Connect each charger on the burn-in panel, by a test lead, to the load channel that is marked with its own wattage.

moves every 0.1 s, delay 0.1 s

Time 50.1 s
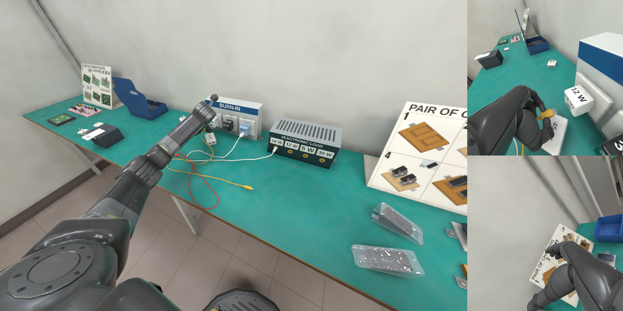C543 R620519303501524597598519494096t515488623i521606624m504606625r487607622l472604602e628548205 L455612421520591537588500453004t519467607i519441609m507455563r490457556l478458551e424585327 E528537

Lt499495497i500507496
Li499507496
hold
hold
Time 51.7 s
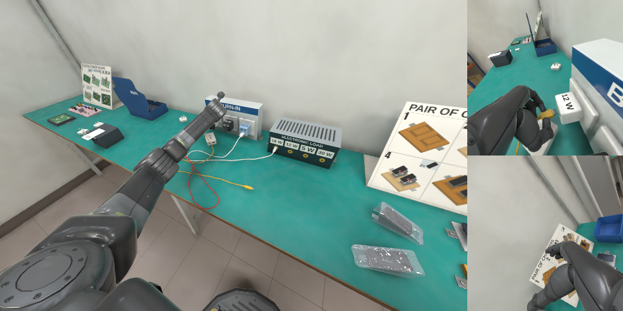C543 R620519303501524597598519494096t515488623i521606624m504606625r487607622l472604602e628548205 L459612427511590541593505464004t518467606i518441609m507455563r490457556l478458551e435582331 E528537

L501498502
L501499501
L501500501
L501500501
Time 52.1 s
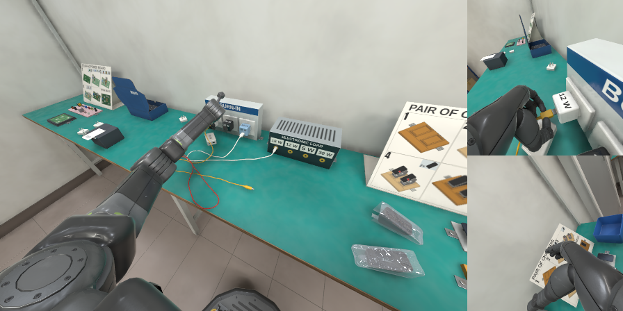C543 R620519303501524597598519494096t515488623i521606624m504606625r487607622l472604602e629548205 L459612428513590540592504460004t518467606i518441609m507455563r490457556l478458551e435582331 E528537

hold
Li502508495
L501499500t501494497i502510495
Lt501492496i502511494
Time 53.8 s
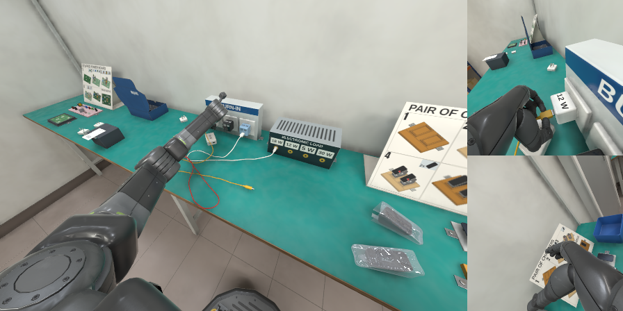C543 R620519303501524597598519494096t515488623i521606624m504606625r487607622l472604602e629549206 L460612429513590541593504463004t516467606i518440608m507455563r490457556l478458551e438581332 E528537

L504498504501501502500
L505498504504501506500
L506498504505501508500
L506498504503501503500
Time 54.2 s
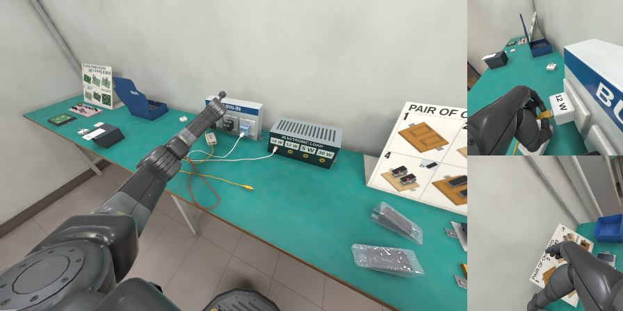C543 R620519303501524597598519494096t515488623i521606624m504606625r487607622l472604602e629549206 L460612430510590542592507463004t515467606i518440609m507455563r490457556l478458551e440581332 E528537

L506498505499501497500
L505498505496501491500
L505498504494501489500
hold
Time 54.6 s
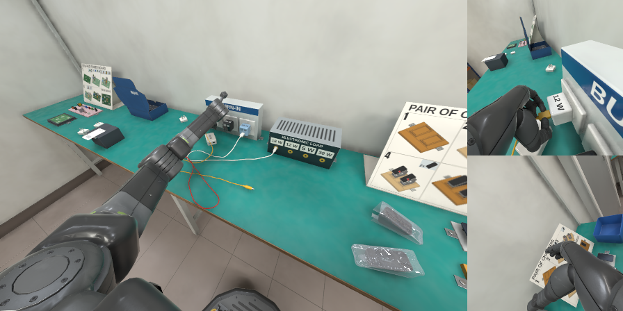C543 R620519303501524597598519494096t515488623i521606624m504606625r487607622l472604602e629549206 L461612431514591540593503462004t515466606i518440609m507455563r490457556l478458551e440580333 E528537

L505498502500500500500
L506499502504500506500t506484492i504519487
L506499503504500507500
L505498503504501504500
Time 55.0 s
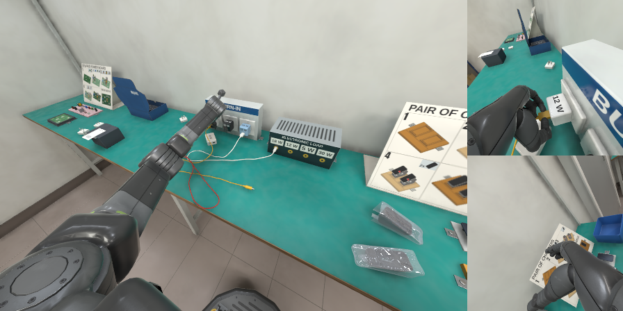C543 R620519303501524597598519494096t515488623i521606624m504606625r487607622l472604602e629549206 L461612431513591540593503463004t515466606i518440609m507455563r490457556l478458551e441580333 E528537

L503498503505502500500
L502498502506502497500
L500498501506502496500
L500498500505502497500
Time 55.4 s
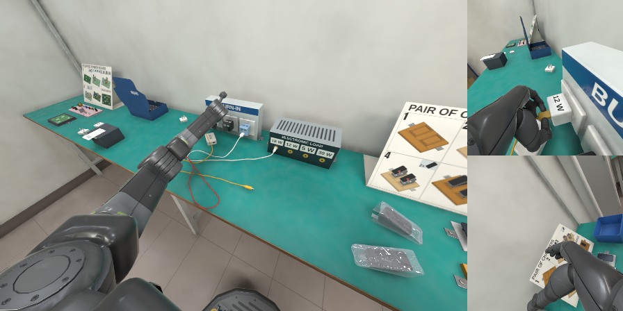C543 R620519303501524597598519494096t515488623i521606624m504606625r487607622l472604602e629549206 L461612431514588545592505462004t515467606i518440609m507455563r490457556l478458551e438582332 E528537

hold
hold
hold
L502498501496498502500
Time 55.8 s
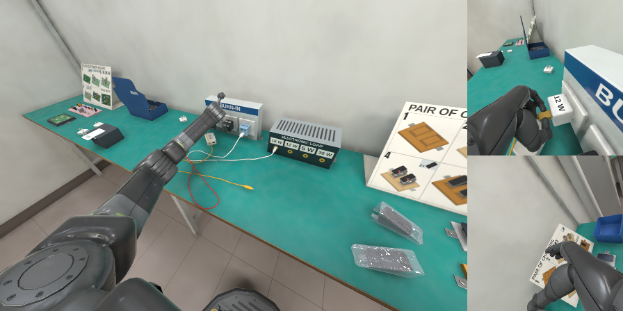C543 R620519303501524597598519494096t515488623i521606624m504606625r487607622l472604602e629549206 L461612431516586548592505461004t516467606i519440609m507455563r490457556l478458551e436584331 E528537

L503498501492496503500
L504498502493497504500
L505498502498499504500
L505499502500500501500
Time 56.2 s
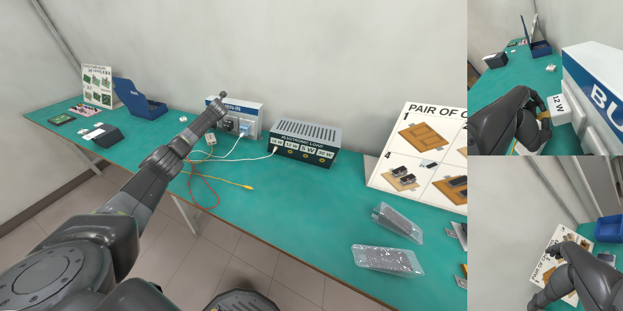C543 R620519303501524597598519494096t515488623i521606624m504606625r487607622l472604602e629549206 L461612431510590542593506464004t516467606i519440609m507455563r490457556l478458551e441581333 E528537

L505499503499500497500
L505498503497500493500
L505498504497501493500
L505499504499501498500t507483491
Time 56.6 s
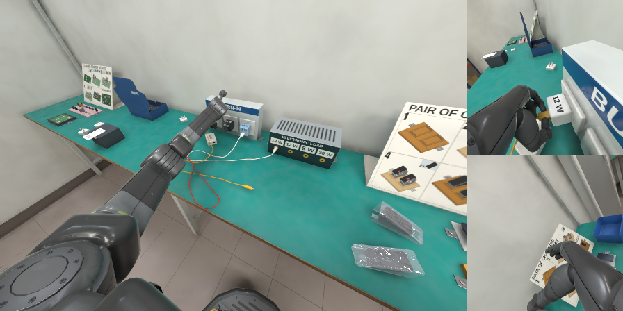C543 R620519303501524597598518494096t515488623i521606624m504606625r487607622l472604602e629549206 L461612431515591540593500464004t515467606i519440609m507455563r490457556l478458551e442580333 E528537

L505499503502501504500
L503499502505501504500
L502498502506501500500
L500498501506501497500
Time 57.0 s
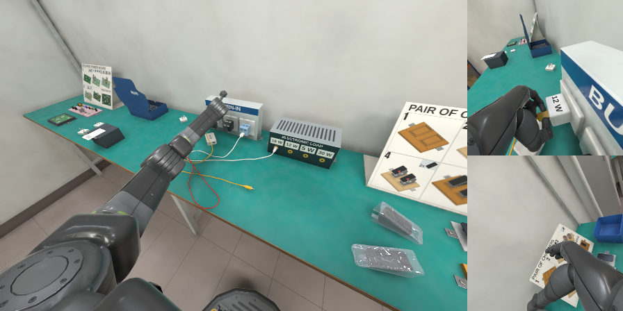C543 R620519303501524597598519494096t515488623i521606624m504606625r487607622l472604602e629549206 L461612432513589543593505463004t517467606i519440608m507455563r490457556l478458551e441581332 E528537

L500498500506502497500
L500498500e489502498
L500498500502501499500
hold
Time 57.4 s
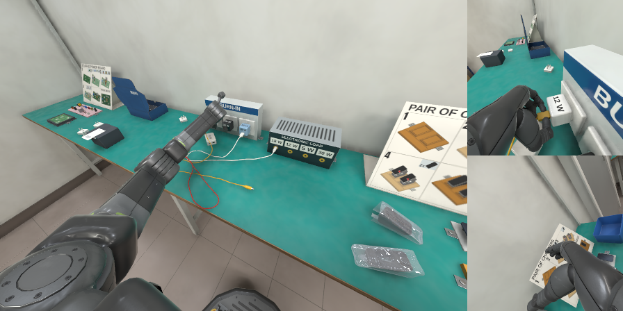C543 R620519303501524597598519494096t515488623i521606624m504606625r487607622l472604602e629548206 L461612431516587548592504462004t518467606i519441608m507455563r490457556l478458551e437582331 E528537

hold
Lt504487494i503515491
L501498500t501495498i501505497
L501498500t500501500i501500500
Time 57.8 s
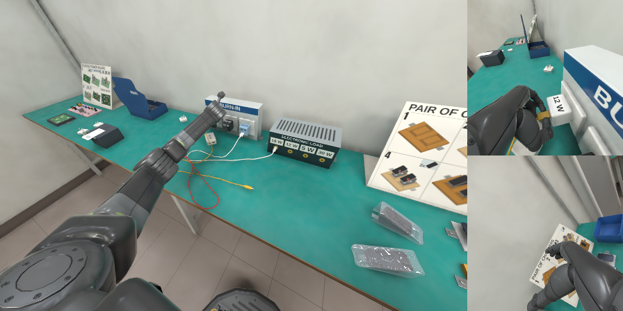C543 R620519303501524597598519494096t515488623i521606624m504606625r487607622l472604602e629548206 L461612431516586548592504462004t518467606i518441608m507455563r490457556l478458551e436582331 E528537

Li500499500
Lt500503501i500498500
Lt501503501i500498500
Lt500505501i500494500m500500502r500501501l500501501
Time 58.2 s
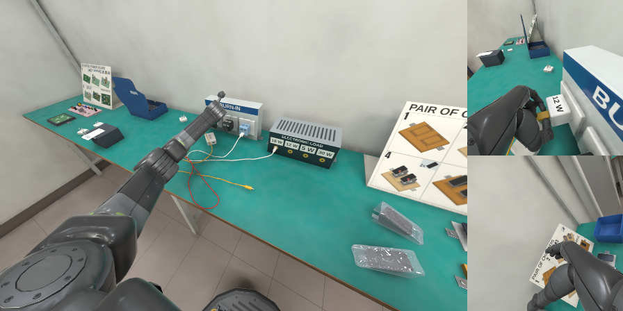C543 R620519303501524597598519494096t515488623i521606624m504606625r487607622l472604602e628548205 L461612431516586548592504462008t517470607i518438609m507455563r490457556l478458551e437582331 E528537

Lt500503499i499495499m500501506r500501502
Li499497499m500502507r500502506l501502505
Lm500501507r500501504l501501503
Lt500499500i500501500m500500505r500501507l501501506
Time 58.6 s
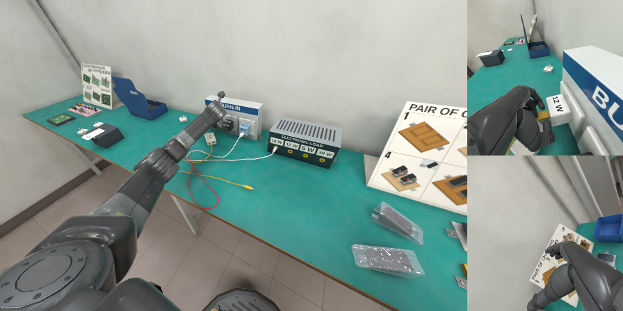C543 R620518303501524597598519494096t515488623i521606624m504606625r487607622l472604602e628548205 L461612431516586548592504462012t517473606i517434608m507457570r490459560l478460555e437582331 E528537

Lm500500504r500501505
Ll500501504
Ll500500502
L499497499r500500501
L498487496501500499500
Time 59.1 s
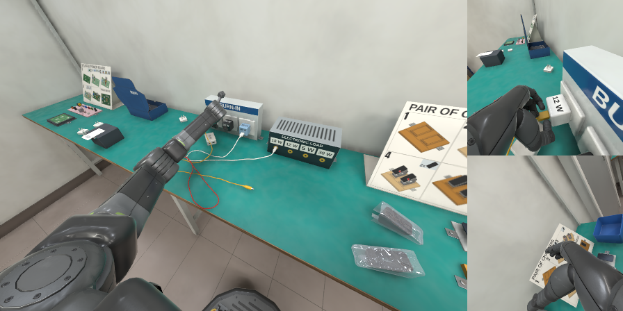C543 R620518303501524597598519494096t515488623i521606624m504606625r487607622l472604602e628548205 L461612431516586548592504462011t517472606i518434608m507457574r490460565l479461559e437582331 E528537

L495476492503501498500
L490472483506504495500
L486476475509508493500
L488482467509512491500
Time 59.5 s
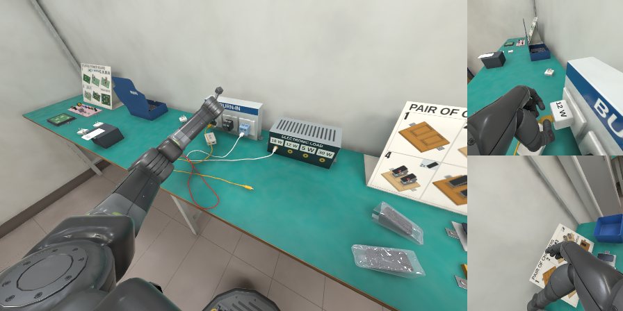C543 R619519303501524597598519494096t515488623i521606624m504606625r487607622l472604602e628548205 L460605429519584551592503461011t517471606i518434608m507457574r490460566l479461560e431582330 E528537

L495487464508516491500
L505493462505519493500e449499474
L512498462503521495500
L516500462502522496500
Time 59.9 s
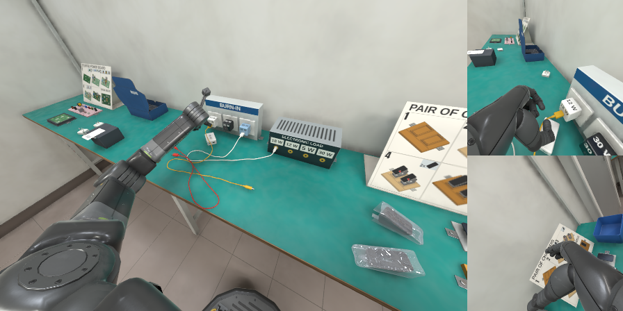C543 R620518303501524597598518494096t515488623i521606624m504606625r487607622l472604602e629548205 L458600417537576554583499445011t517471606i518434608m507457574r490460566l479461560e411585321 E528537

L517502463501522496500
L517501463501522496500
L517502463501522497500
L516501464501522497500
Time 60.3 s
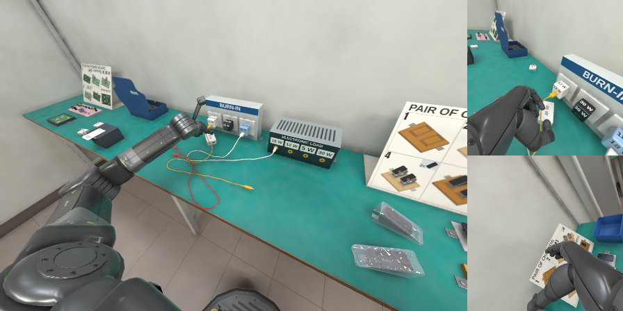C543 R620519303501524597598519494096t515488623i521606624m504606625r487607622l472604602e629548206 L465600403553573543565497424011t517471606i518434608m507457574r490460566l479461560e397582312 E528537

L516501464501522496500
L516501464501522496500
L517502464501522496500
L517501464501522497500
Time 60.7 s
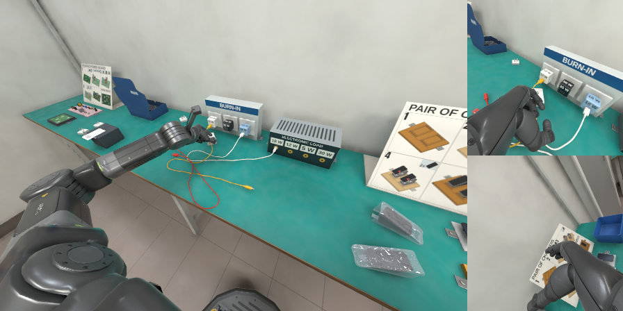C543 R620519303501524597598519494096t515488623i521606624m504606625r487607622l472604602e629549206 L472601389566570527542496409011t517471606i518434608m507457574r490460566l479461560e387575306 E528537

L517501465501521497500
L517503464501521497500
L518505465501521496500
L518508465501522496500
